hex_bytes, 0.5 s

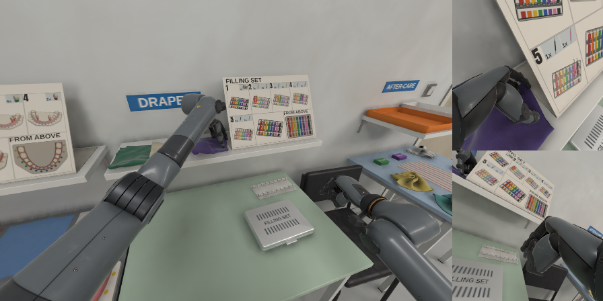R 344 412 426, -20 80 56, 3 -57 82, 0, tips 24 43 81, 23 47 124, 6 44 75, -13 40 67. L -13 324 651, 39 92 -9, -4 -8 -100, 37, tips 16 -9 124, 27 -83 126, 6 -44 75, -13 -40 67. Base. Head 0 30. Camera 1453, 0 50 87, 100 0 0

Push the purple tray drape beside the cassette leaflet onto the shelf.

800800800800800800FFF80080080080080080080080080080080080081A84C81488A81B7488188028317FB80E7AD7F0800800800800800800800800800800800
